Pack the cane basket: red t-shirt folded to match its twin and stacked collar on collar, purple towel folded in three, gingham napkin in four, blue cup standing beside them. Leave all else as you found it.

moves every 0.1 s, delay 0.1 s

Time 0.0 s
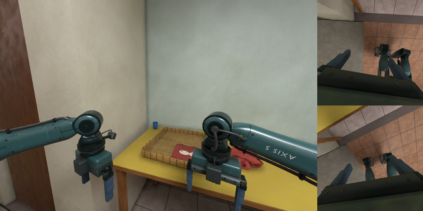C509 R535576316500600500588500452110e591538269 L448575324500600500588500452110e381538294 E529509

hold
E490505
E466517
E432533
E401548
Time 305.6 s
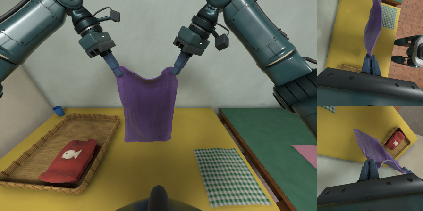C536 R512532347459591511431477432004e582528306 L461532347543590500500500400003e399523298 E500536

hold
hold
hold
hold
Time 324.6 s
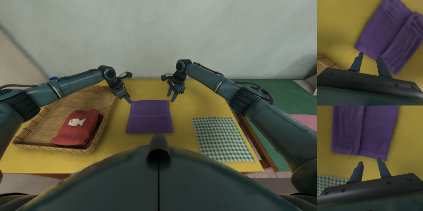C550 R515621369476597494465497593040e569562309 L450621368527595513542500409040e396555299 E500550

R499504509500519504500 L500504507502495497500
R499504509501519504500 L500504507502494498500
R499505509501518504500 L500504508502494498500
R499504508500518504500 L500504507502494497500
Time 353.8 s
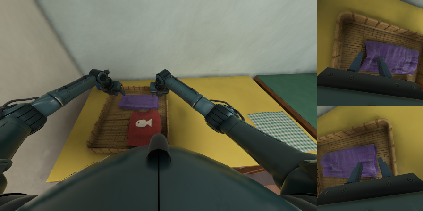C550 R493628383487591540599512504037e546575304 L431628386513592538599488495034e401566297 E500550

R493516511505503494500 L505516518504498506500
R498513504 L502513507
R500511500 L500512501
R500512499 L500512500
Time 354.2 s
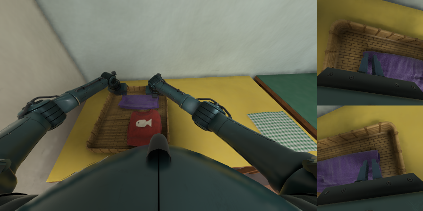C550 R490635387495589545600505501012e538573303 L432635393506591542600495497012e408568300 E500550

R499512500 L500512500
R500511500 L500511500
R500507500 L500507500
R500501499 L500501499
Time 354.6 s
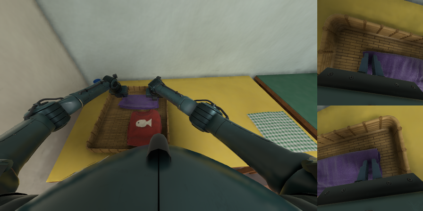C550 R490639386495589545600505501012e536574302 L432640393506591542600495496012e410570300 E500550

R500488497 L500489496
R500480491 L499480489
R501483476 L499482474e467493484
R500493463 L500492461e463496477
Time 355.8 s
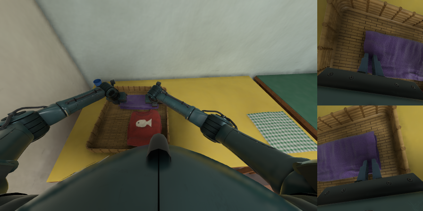C550 R490640373495589545600505501012e548584298 L433640379506590542600495497012e397571291 E500550

R500485498e506496505 L500485495
R500470496e510494506 L500471492
R500462495 L500462491
R500464494 L500464491
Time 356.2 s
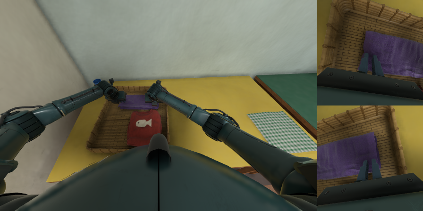C550 R490633372495589545600505501012e550582299 L433634377505590542600496497012e394568290 E500550

R501478497 L500478494
L500492498
hold
hold
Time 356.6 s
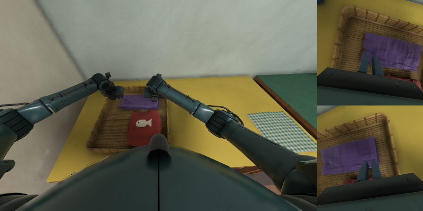C550 R490623371495589545600505501012e552581301 L433623374506590542600495497012e390565289 E500550

R504493489498500499504 L512494500499500500504
R509486479496500499508 L524487499499500500508
R512484474495500499500 L530483499499500501500e512494514
R512486474495500499500 L529485500499499501500
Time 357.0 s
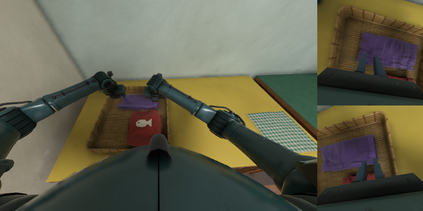C550 R493620365496591542600504501020e557582300 L439620374505591541600495497020e393564292 E500550

R512493473495501499500 L535492500
R513499472495501499504 L543499499498500500503
R513502471495500499500 L546501499498500501500
R513503471495500499500 L546501500499499501500
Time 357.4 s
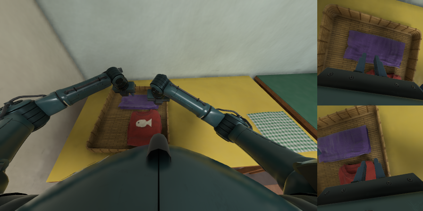C550 R498617353497593536600503500024e563585297 L456617374504592539600496498023e404565299 E500550

R513503471495500499500e516506492 L546502499499499501500
R513503471495500499503 L546502499499500501503
R513503471495500499500 L546502499499500500500e537499514
R513503471495500499500 L546502499499499500500
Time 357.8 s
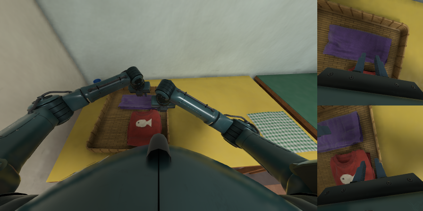C550 R503618342498595530600502500027e568587294 L473618374503592538600498498026e415566304 E500550

R513502472495500499500 L546501500499499501500
R513502472495500499504 L546502499498500501504
R512502472495500499500e514504491 L546502499
R512503471495500499500e519496496 L546502499499500500500
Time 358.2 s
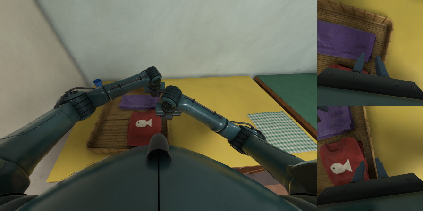C550 R508619330499597523600501500031e573590289 L493619374501593536600499499030e433566309 E500550

R513502471495500499500e523490501 L546501500499499501500
R512502473496500499500e522487503 L543501500
R508502483497500500500e514492501 L527501499
Re505497500
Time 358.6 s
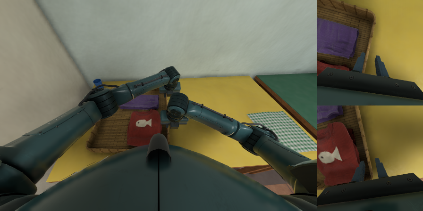C550 R513619318500598517600500500031e582587288 L512620374500594534600500500030e454563309 E500550

L499500501
hold
hold
B500499500
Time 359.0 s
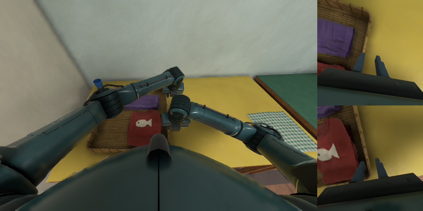C550 R514620316500599516600500500031e584586288 L514620374500594535600500500030e456563308 E500550

B500497500
B499495500
B499494500
B499492501
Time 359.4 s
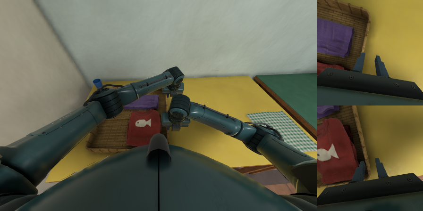C550 R514620316500599516600500500031e584586288 L514620374500594534600500500030e456563308 E500550

B499490501
R500500500 B499488501
B499487500
B498485500
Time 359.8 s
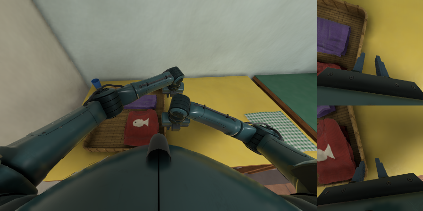C550 R514620316500599516600500500031e584586288 L514620374500594535600500500030e456563308 E500550

B498483501
B498482501
B498480501
R500500500 B498478501
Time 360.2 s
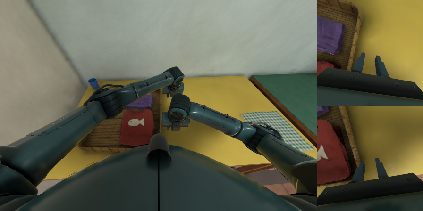C550 R514620316500599516600500500031e584586288 L514620374500594535600500500030e456563308 E500550

B497477501
B497476501
B497474501
B497472502
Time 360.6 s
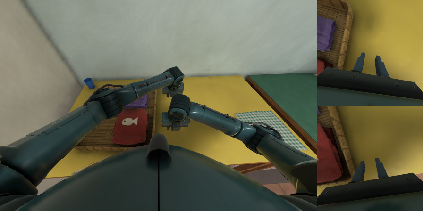C550 R514620316500599516600500500031e584586288 L514620374500594535600500500030e456563308 E500550

B497471502
B497470502
B496468501
B496467501
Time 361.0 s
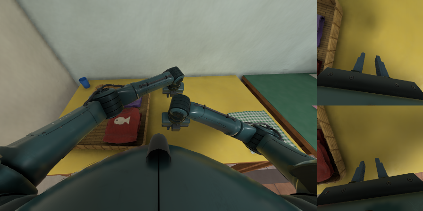C550 R514620316500599516600500500031e584586288 L514620374500594535600500500030e456563308 E500550

B496466502
B496465502
B496464502
B496464502
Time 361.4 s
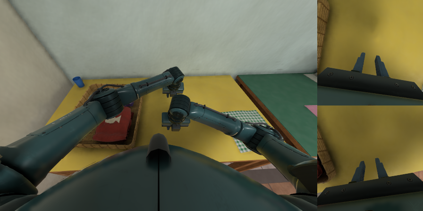C550 R514620316500599516600500500031e586586288 L514620374500594534600500500030e458563308 E500550

B496463502
B496462502
B496461502
B496460502
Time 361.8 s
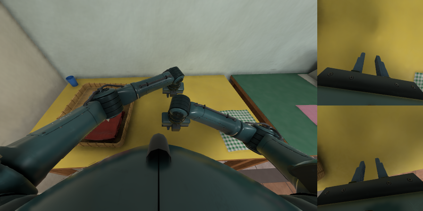C550 R514620316500599516600500500031e586586288 L514620374500594535600500500030e458563308 E500550

B495460502
B495459502
B495459502
B496459502
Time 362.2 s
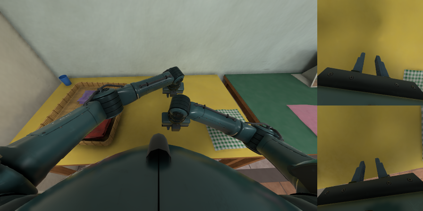C550 R514620316500599516600500500031e586586288 L514620374500594535600500500030e458563308 E500550

B496459502
B495458502
B495458502
B495458502
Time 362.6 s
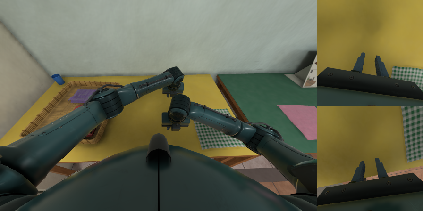C550 R514620316500599516600500500031e586586288 L514620374500594534600500500030e458563308 E500550

B496459502
B496459502
B495459502
B495459502
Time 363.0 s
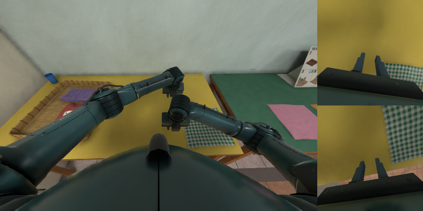C550 R514620316500599516600500500031e586586288 L514620374500594535600500500030e458563308 E500550

B495459502
B496460502
B496461502
B496462502
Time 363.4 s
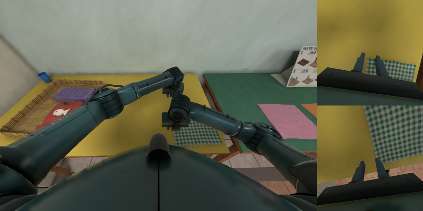C550 R514620316500599516600500500031e586586288 L514620374500594535600500500030e458563308 E500550

B496462502
B496463502
B496464501
B496465501
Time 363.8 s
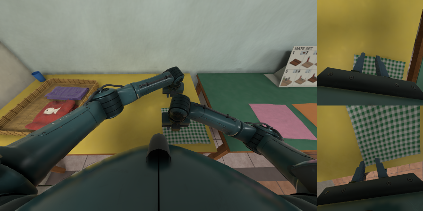C550 R514620316500599516600500500031e584586288 L514620374500594535600500500030e456563308 E500550

B496466502
B496467502
B496468502
B497470501
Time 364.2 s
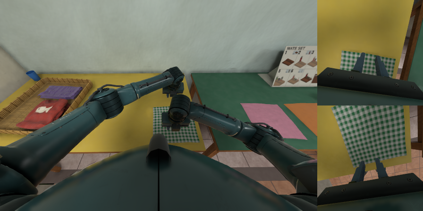C550 R514620316500599516600500500031e585586288 L514620374500594535600500500030e457563308 E500550

B497471501
B497472501
B497473502
B497475502
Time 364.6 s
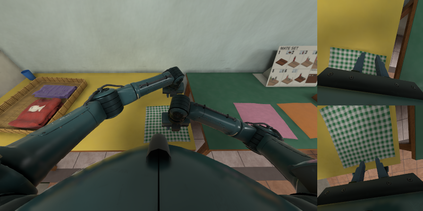C550 R514620316500599516600500500031e585586288 L514620374500594535600500500030e457563308 E500550

B497476501
B498478501
B498479501
B498481501
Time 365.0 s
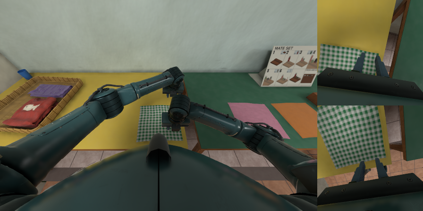C550 R514620316500599516600500500031e585586288 L514620374500594535600500500030e457563308 E500550

B498483501
B498485501
B498486500
B499488500
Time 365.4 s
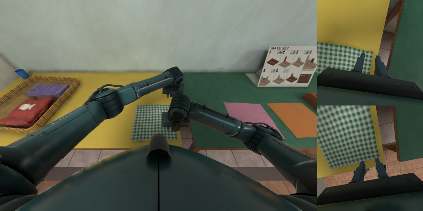C550 R514620316500599516600500500031e584586288 L514620374500594535600500500030e456563308 E500550

B499490501
B499491501
B499493500
B499495500
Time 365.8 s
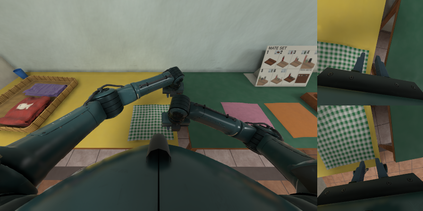C550 R514620316500599516600500500031e584586288 L514620374500594535600500500030e456563308 E500550

B500497500
hold
hold
hold
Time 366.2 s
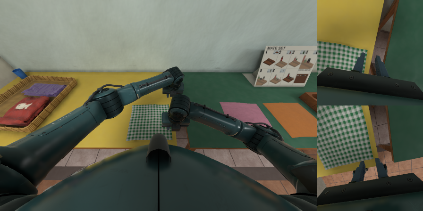C550 R514620316500599516600500500031e584586288 L514620374500594535600500500030e456563308 E500550

hold
R499511500 L498511501
R499523500 L496522502
R499528501 L494528502
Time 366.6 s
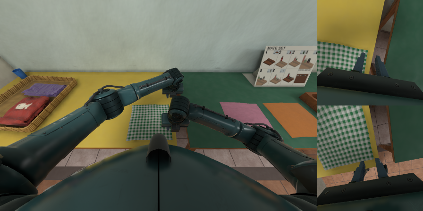C550 R514624316500599516600500500031e584587287 L513624374500594534600500500030e456564308 E500550

R499527501 L495527502
R498528500 L495527502
R499528500500501500497 L495526502500501500497
R498527501 L494526502
